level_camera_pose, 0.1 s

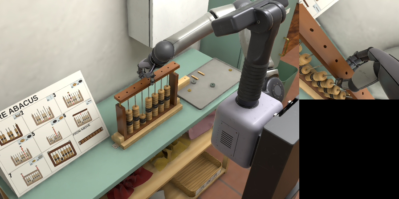R -11 843 1066, 10 99 5, -69 3 72, 35, tips 14 14 104, 18 61 106, 4 62 106, -11 62 102. Base. Camera 1086, 0 66 75, 100 0 0
R497711516510599505431503572035t500500500i500500500m500500500r500500500 B500500500

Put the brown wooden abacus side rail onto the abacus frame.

R497711517509599504429504570020t501518496i500490498m500495499r500497499
